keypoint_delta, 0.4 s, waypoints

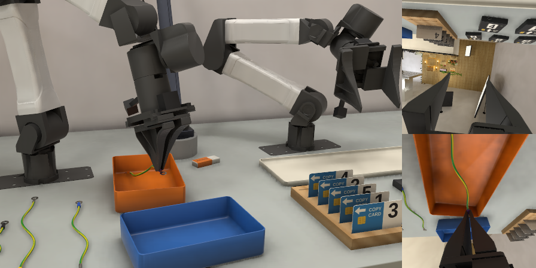R -73 269 719, 24 94 -25, 79 -4 61, 4. L 348 187 840, 13 30 -94, 99 -8 11, 75. Camera 336, 0 28 96, 100 -1 0

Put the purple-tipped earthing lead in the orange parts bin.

R504544495503500503496500498 L500500500
